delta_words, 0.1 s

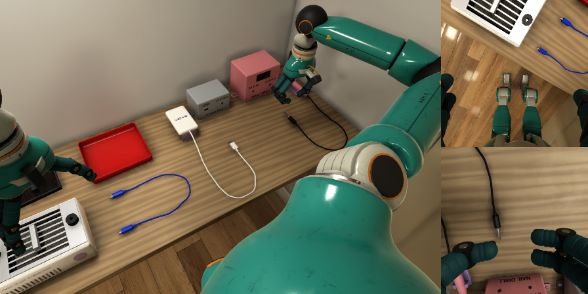R 211 595 682, -1 100 -1, -90 -1 -43, 32, tips 0 -25 130, 12 24 130, -12 24 130. L -270 443 243, 0 100 0, 54 0 84, 126, tips 0 75 145, 12 -74 147, -12 -74 147. Base. Camera 1503, 0 77 64, 100 0 0

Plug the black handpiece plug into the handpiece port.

R right 8 down 8 away 9 cw 1 open 1t500500500i500501500m500501500 L right 0 B500500500
